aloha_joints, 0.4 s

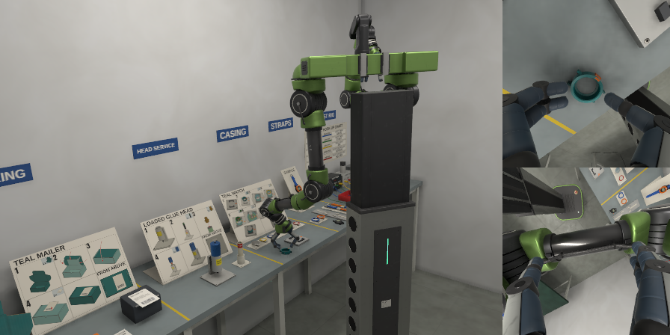R joints -5 81 124 -4 115 2, 276 -197 1652, 0 0 -100, 100 0 0, 126, tips 0 -75 146, 12 74 147, -12 74 147. L joints 30 -12 83 27 -103 39, 288 282 826, -1 -3 -100, -32 -95 3, 47, tips 0 33 130, 12 -31 130, -12 -31 131. Torso joints 831. Base. Camera -1396 833 1673, 95 -22 -23, -24 -97 -6
[0.527, -0.214, 1.443, 0.465, -1.790, 0.685, 0.37, 0.000, 0.033, 0.130, 0.012, -0.031, 0.130, -0.012, -0.031, 0.131, -0.091, 1.409, 2.172, -0.064, 2.005, 0.042, 1.00, 0.000, -0.075, 0.146, 0.012, 0.074, 0.147, -0.012, 0.074, 0.147, 0.831, 0.000, 0.000, 0.000]

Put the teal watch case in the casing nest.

[0.528, -0.195, 1.376, 0.460, -1.747, 0.663, 0.38, 0.000, 0.033, 0.130, 0.012, -0.032, 0.130, -0.012, -0.031, 0.131, -0.090, 1.409, 2.172, -0.064, 2.005, 0.042, 1.00, 0.000, -0.075, 0.146, 0.012, 0.074, 0.147, -0.012, 0.074, 0.147, 0.831, 0.000, 0.000, 0.000]
